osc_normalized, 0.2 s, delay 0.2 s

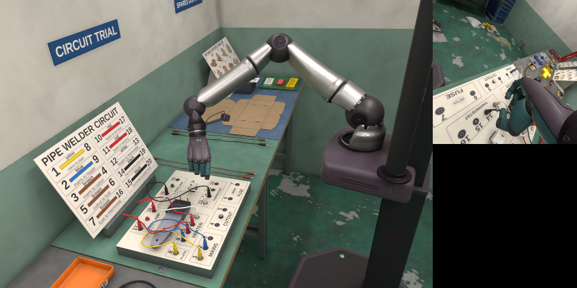R 491 289 914, 0 0 -100, -59 81 0, 12, tips 18 28 107, 18 66 108, 6 43 74, -10 40 66, -21 39 60. Base. Camera -59 1083 1591, 46 -73 -50, -86 -50 -7

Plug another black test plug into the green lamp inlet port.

[0.023, -0.268, 0.014, -0.003, 0.022, -0.074, 0.95, 0.000, 0.000, 0.000, 0.007, -0.021, 0.001, 0.000, 0.000, 0.000, 0.000, 0.000, 0.000, 0.000, 0.000, 0.000, 0.000, 0.000, 0.000]
